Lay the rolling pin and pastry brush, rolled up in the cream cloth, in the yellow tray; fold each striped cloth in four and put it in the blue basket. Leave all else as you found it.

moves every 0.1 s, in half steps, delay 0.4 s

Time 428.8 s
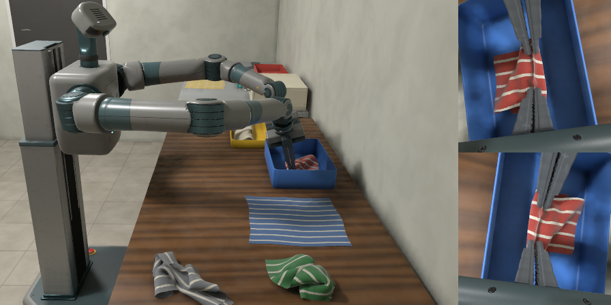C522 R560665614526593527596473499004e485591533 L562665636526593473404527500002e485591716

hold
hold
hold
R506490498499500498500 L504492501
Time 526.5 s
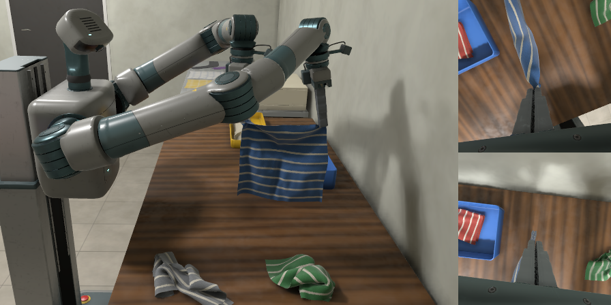C522 R571599551520598501499502400002e502563494 L510600559500600499481499402002e488548640

hold
hold
R498498499
hold
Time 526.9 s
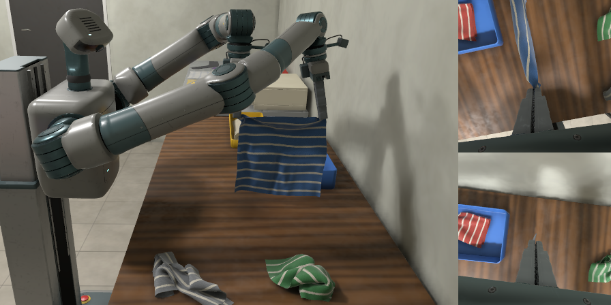C522 R572596557523597500499500400002e501561501 L508597558500600499499499400002e486545639

hold
hold
hold
R497498497 L496500495
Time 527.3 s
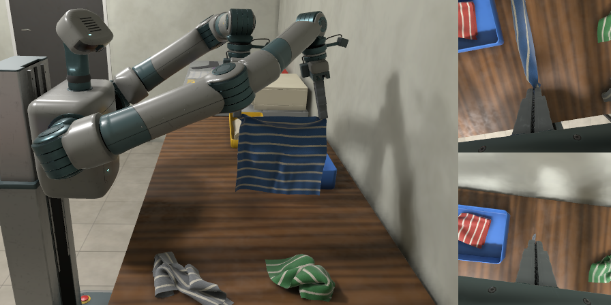C522 R572596557523597500499500400002e500561501 L508597558500600499499499400002e486545639

hold
hold
hold
hold
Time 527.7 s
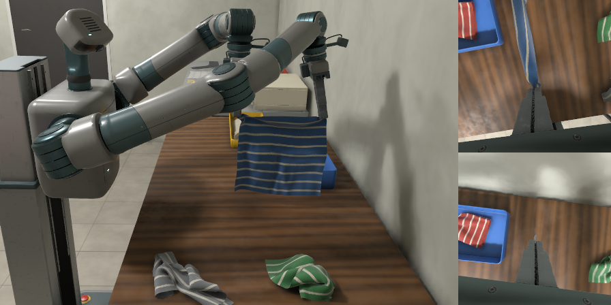C522 R572596557523597500499500400002e500561501 L508597558500600499499499400002e486545639

hold
hold
hold
hold
